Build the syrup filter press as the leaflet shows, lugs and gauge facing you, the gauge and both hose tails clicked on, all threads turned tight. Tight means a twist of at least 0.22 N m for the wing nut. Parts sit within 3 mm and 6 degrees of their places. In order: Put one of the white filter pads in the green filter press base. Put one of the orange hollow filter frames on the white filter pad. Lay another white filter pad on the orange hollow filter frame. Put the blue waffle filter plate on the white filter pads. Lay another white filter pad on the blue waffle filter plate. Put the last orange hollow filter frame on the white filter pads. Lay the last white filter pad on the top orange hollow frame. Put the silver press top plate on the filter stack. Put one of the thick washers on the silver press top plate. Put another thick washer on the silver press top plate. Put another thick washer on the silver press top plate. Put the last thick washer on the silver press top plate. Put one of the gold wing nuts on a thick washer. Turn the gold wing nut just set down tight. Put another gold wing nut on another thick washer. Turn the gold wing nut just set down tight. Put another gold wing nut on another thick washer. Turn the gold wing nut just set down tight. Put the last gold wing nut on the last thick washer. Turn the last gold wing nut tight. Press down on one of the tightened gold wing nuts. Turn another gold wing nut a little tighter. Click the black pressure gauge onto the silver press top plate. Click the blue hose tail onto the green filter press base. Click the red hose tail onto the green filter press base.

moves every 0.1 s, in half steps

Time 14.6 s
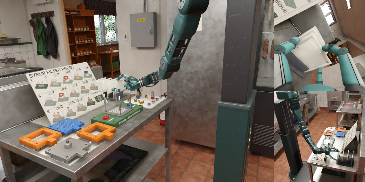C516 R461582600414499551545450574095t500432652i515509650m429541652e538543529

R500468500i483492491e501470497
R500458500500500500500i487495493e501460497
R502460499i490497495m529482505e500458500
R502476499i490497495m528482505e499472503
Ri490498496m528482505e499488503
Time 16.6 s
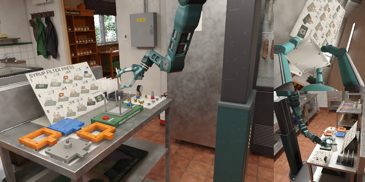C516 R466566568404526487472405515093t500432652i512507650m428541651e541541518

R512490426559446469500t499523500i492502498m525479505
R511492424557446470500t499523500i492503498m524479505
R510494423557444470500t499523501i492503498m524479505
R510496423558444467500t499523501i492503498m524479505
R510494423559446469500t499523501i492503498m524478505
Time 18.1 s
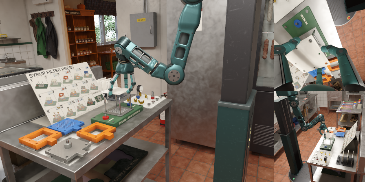C516 R479573512498600499501499400093t500433652i512507650m428541651e537548486

Rt499523500i492504498m522477505
R498500501498500501500t499523500i492504498m522477505
Rt499523500i492504498m522476505
R500500500500500500500t499523500i492504498m522476505
R500502500502502499500t499523500i492504498m522476505
R503504501504502499500t499523500i492504498m522476505
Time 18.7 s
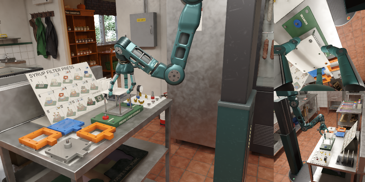C516 R479573512498600499501499400093t500433652i512507650m428542651e537548486

R501504502504502499500t499523500i492504498m522476505
R501504502t499523500i492504498m522476505
Rt499523500i492504498m522476505
Rt499523500i492505498m522476505
Rt499523500i491505498m522476505
Rt499523500i491505498m522476505
R502500499503500501500t499523500i491505498m522476505
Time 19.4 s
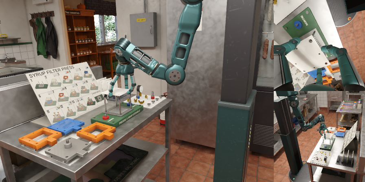C516 R479574512499600501500501400093t500433652i512507650m428542651e537548485

R503502501t499523500i491505498m522476505
R503508501t499523500i491505497m522476505
R503514501t499523500i491505497m522476505
R502524499502500499500t499523500i491505497m522476505
R500532500t499523500i492505498m522476505
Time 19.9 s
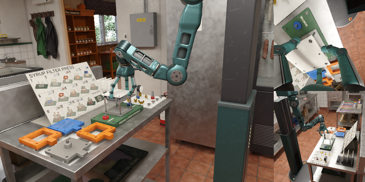C516 R480577512499600502500503400093t500433652i512507650m428542651e539548485

R500540500t499523500i492505498m522476505
R500546500t499523500i492505498m522476505
R500548500t499523500i491505498m522476505
R500548500t499523500i491505498m522476505
R500548500t499523500i491505498m522476505
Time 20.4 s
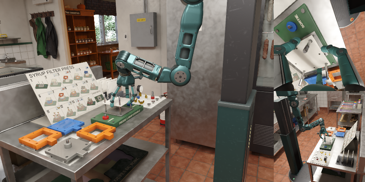C516 R480589512499600503500503400093t500433652i512507650m428542651e543549484

R500546500t499523500i491505498m522476505
R500540500t499523500i491505498m522476505
R500530500t499523500i491505498m522476505
R500520500t499523500i491505498m522476505
R500512500t499523500i491505498m522476505
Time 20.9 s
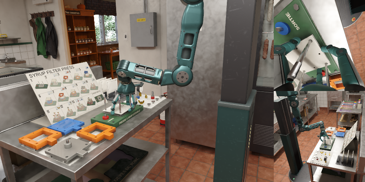C516 R480598512499600503500503400093t500433652i512507650m428542651e545549484

Rt499523500i491505498m522476505
R500502500t499523500i491505498m522476505
Rt499523500i491505497m522476505
Rt499523500i491505497m523476505
Rt499517501i494504498m518480505
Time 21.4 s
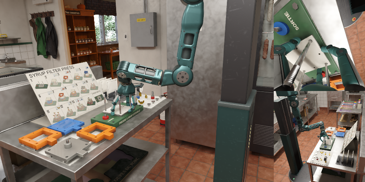C516 R480599512499600503500503400093t500433652i512507650m428542651e545549484

Rt500498501i505503499m494503497
Rt500499501m492505495
Rt500500502m490506495
Rt500500501i505503499
Rt500497501i506503500m501499501
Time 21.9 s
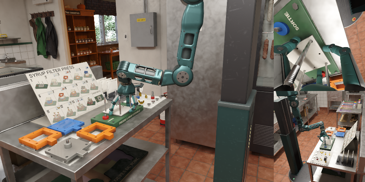C516 R480599512499600503500503400107t500431653i518510648m418547646e545549484

Rt500494500i506504501m505497503
Rt500494499i508505502m506497503
Rt500495500i508504503m504498503
Rt500496500
Ri503502502
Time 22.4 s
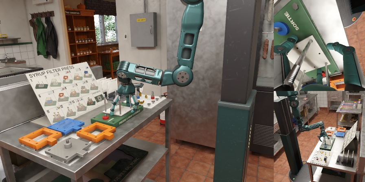C516 R480599512499600503500503400116t500423653i528516651m424544650e545549484

Rt500496500m500500501
Rt500496500
Rt500498500i501500501m504498502
R500490500t500515499i497498500m510494502
R500472500t500518499m513492501
R501446502t500516499m501499501
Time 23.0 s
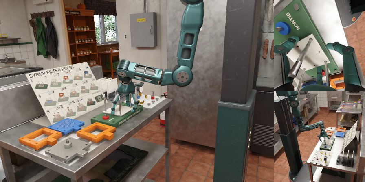C516 R480597512499600503500503400102t500432653i527516652m432539652e545549484

R501420502t500511499
R494402499500498500500t500509500
R488396494501496502500t500509500
R467408481499488503500t500510500
R442428465499478506500t500510500
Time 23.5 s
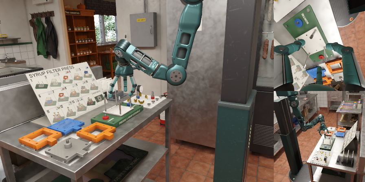C516 R477573511497600503504503400094t500448653i526515652m428542653e536548485

R416452446497470507500t500511500
R402472429497464507500t500512500
R396486416496460505500t500512500
R397496408495460503500t500512500
R400502404495462503500t500505499i492495498m511494503
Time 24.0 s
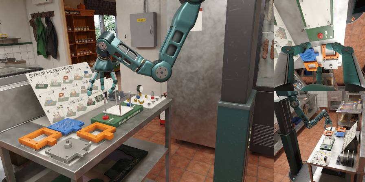C516 R452565492492600499536502407082t500465653i526515652m428542653e519542480

R400504404495462503500t500518492i474485487m535480503
R400504404495460503500t500502500i501501501m503498499
R400504404495460503500m498501497
R401504403495462503500m493504496
R401504403495462503500m504497498
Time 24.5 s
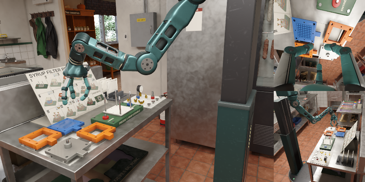C516 R425566466493599493566499425068t500471652i523514652m440535653e502531471

R405504405495462506500m508495499
R408506410495464506500m510494500
R426504425495470506500m510494500
R449502448495478506500m510494500
R472502473496488505500m510494500
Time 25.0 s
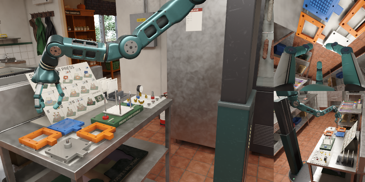C516 R405567445493599487585499447059t500470652i526515653m453527653e487513462

R489500491m510494500
Rm510494500
Rm510494500
Rm511494500
Rt500508497i490494496m510494497
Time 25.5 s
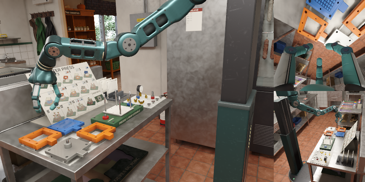C516 R403567444492599486586500449048t500470652i526515653m468518653e486512462

R498502501t500499500i501500500m501499500
R500510500m502499500e500510500
R501524502e500526500
R501540502t500499501e500538500
R500552500e500542500
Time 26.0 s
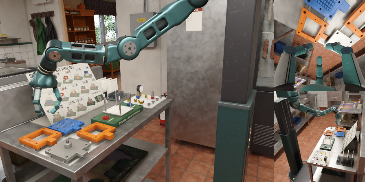C516 R403572444492599486586500449045t500469652i526515653m473516652e486516462

R500552500e500542500
R500544500e500540500
R500538500e500540500
R500538500e500540500
R500540500e500540500
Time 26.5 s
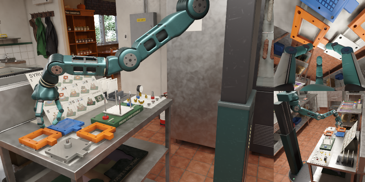C516 R403584444492599486586500449044t500470653i526515653m473515652e486527462

R500538500e500540500
R500536500e500540500
R500528500e500540500
R500514500e500526500
hold
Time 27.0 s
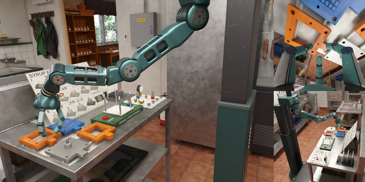C516 R403592444492599486586500448044t500470653i526515653m473515652e486537462

hold
hold
hold
R500508500
R498516501
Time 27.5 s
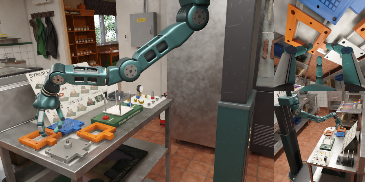C516 R403592444491599486586500449044t500470653i526515653m473515652e486537462

R499526503
R499530503
R501532502502500499500
R500528500
R499518498
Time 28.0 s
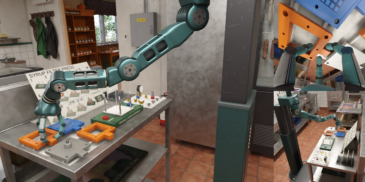C516 R403600444492599487586500449044t500470653i526515653m473515652e486535462

R499510498
R500504500
hold
hold
Rt500506500i495497500m504498501
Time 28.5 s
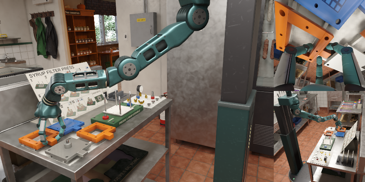C516 R403601444492599486586500449044t500470653i526515653m473515652e485535462

R500502500
Rt500506500m504498500
Rt500506500i495497500m505497500
Rt500501500i495497500m505497500
Ri499500500m505497500
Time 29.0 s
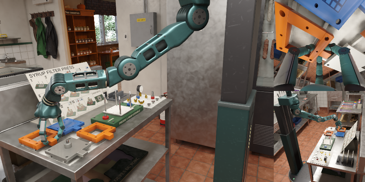C516 R403601444492599486586500449032t500476653i521512653m479512653e485535462

Ri500500499m506497499
Rt500509497i491495496m508495496
Rt500521491i476486487m522487487
Rt500531483i464479475m534481475
Rt500533480i462478470m537479471
Ri463478471
hold
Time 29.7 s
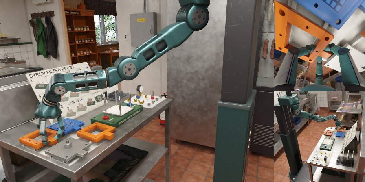C516 R403601444492599487586500449027t500478652i519511652m482511652e485535462

R500492500e501494502
R498476501i463478471e501480502
R498460501e501468502
R500446500e501464502
R503450501e503464501
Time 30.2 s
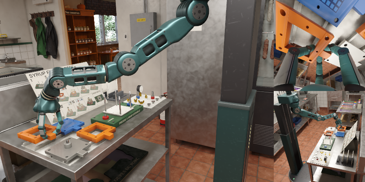C516 R403594444492599486586500449026t500478652i519511652m482510652e485529462

R502454499e503462501
R500458500e501460502
R498458501e500458500
R500460500e500458500
R500458500e500460500
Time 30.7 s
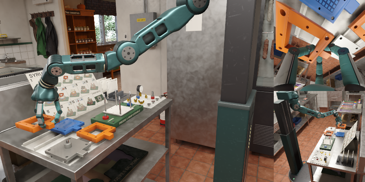C516 R403583444492599486586500449026t500478652i519511652m482510652e485518462

R500458500e500462500
R500466500e500462500
R500482500e500466500
Re500482500
R501500502
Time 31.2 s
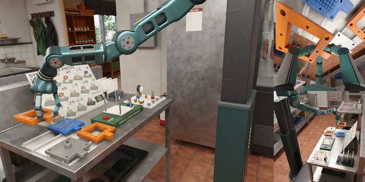C516 R403576444492599486586500449026t500478652i519511652m482510652e485509462

Ri464477471m535479473
Ri464477471
Ri464477471
R508496509i464477471
R522494521502500499500i464477471
